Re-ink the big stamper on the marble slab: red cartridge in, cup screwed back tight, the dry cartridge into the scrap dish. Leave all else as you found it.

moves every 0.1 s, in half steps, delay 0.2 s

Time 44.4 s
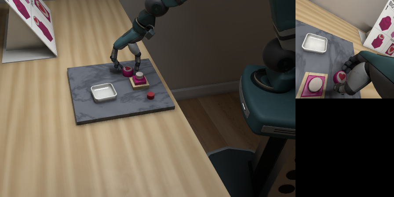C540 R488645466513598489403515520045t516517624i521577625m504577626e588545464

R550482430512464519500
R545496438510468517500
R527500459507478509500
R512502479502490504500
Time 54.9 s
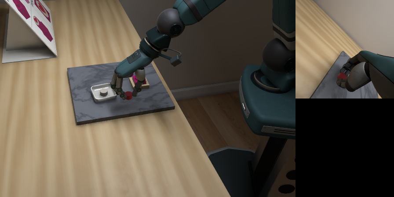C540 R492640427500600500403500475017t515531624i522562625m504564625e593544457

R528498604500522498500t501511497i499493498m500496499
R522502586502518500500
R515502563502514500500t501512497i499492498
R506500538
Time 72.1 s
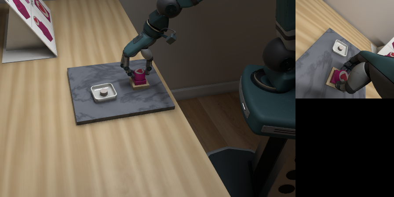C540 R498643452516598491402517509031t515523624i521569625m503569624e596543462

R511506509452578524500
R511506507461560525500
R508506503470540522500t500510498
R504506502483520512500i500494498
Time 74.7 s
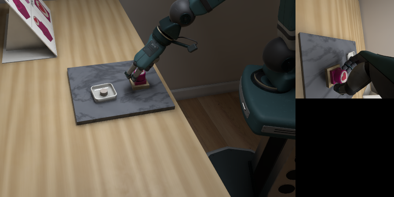C540 R499643451473585545434517427045t515517625i521577625m504576625e603542461

R500500500
hold
Rt500506500i500495500m500496500
hold
Rt500506500i500495500m500496500
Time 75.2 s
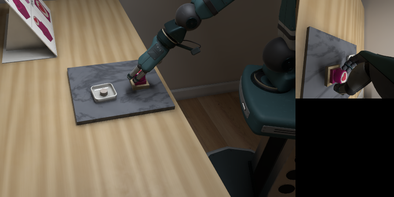C540 R499643451468583546437518424044t515517625i521577625m504576625e603542461

Rt500504500i500495500m500496500
R500500500498504498500t500505499i500496499m500499500
R498498500491514491500t501515496i500491498m500497499
R494498503484528484500t502523493i500486496m500495498
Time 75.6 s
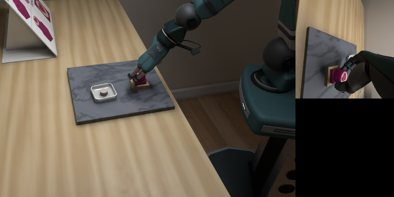C540 R499643451468583546437518424034t516522625i521572626m504571625e603542461

R491498505471550475500t502520494
R489498505460570470500t501519495i499485496m500493498
R489498507457582475500t501518496
R491498509458586481500i499486497m501494499
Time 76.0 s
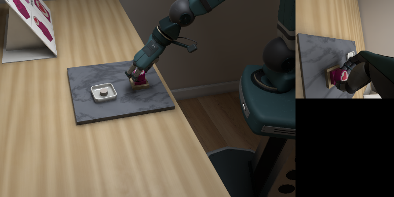C540 R499643451492593536421516441031t516525624i521572625m504571624e597543461

R495500511456588489500t502520495i500486497
R497502512457590497500t502519495i500488497
R501502512456588503500t502517496i500489498m500496500
R505504511455588509500t502515496i499491498m500497500
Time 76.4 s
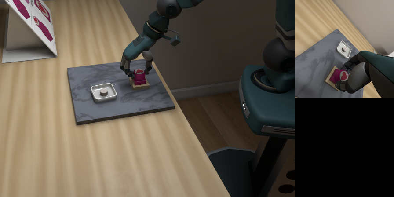C540 R498643452516599501402516494031t515524624i521570625m504570624e595543461

R507506509452584518500t502514497
R509506509452578524500t502512497i499492498
R509506507459560525500i499493498m500497500
R508506503470540522500t501511497
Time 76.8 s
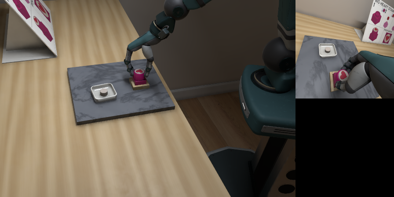C540 R498643453496593462414516549031t515524624i521570626m504570624e601542462

R504504502485520512500
R502502500494506505500t501513497i500491498
Rt501516496m501496499
Rt501517496i500490497m501495499
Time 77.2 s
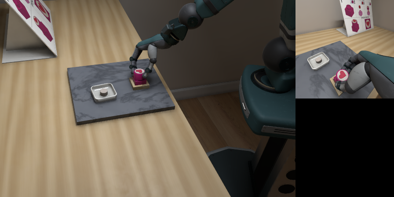C540 R499643453474583450427517566032t516524624i521570625m504571624e604542462

Rt500513497i499492498m500496499
Rt500504499i500497499m500499500
R500502498502498498500t500499500i500501500m500501500
R498500496509488491500t500497500i500503500m500503500
R495498494520474484500t500495500i500505500m500505500
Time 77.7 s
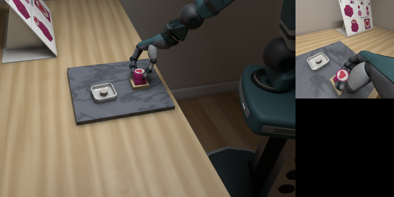C540 R499644453475583450426517566033t516523624i522571625m504571624e604542462

R493496493534450478500
R491496491544430477500m500501500
R491496489548418480500t499498500m500500501
R495496489547414487500m500500501
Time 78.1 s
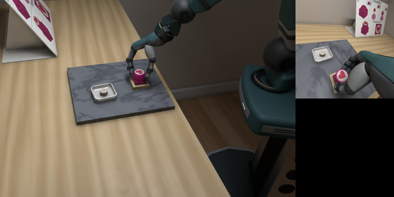C540 R498644453502594467411516542042t516518624i522576625m504576624e599542462

R499498488544412495500m500501501
R503500488544410501500
R505500487543410507500
R507500489544412513500
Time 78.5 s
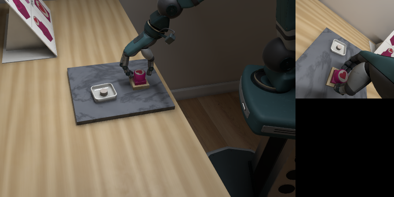C540 R498643452515599508402516485044t515517624i522576625m504576625e595543461

R509502489543416521500
R511502491542422529500
R511502495535438528500
R508502497525460523500
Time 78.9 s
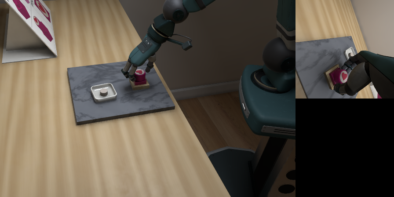C540 R499643451485590540426517435044t515517624i522576625m504576625e600542461

R504502498514480513500
hold
hold
hold
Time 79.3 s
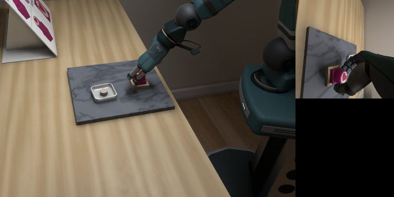C540 R499643451467583546437518424044t515517624i522576625m504576625e603542461

Rt500505500i499495500m500495500
hold
Ri500499500m500495500
R498500502498504498500t500504500i500501500m500496500
R496500502491514491500
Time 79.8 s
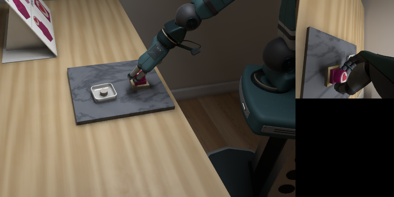C540 R499643451468583546437518424036t516521624i521573625m504572625e603542461

R494500503482528482500t500504499i500495499m500498499
R490498503471550475500t501514497i500488498m500495498
R489498505460570470500t502524493i499482496m500491497
R491498509457582475500t501518495i499488497m500494498
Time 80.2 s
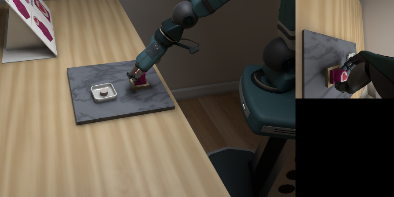C540 R499643451482589541428517433033t515523624i521572625m504570625e599542461

R493498511456586481500t501517496i499489498m501493499
R495500511456588489500
R497502512457590497500t501518495i500488497
R501504512456588503500
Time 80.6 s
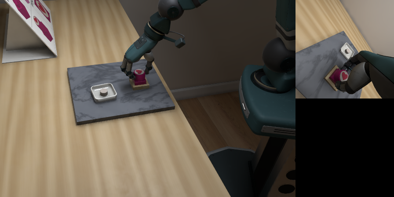C540 R498643452514598511404516480031t516524624i521571625m504569625e595543461

R505504511455588509500t501517496i500490498m500494499
R507506509452586518500t501515497i499492498
R509506509450578524500t501514497m500495499
R509506505460560523500t501513497i499494498
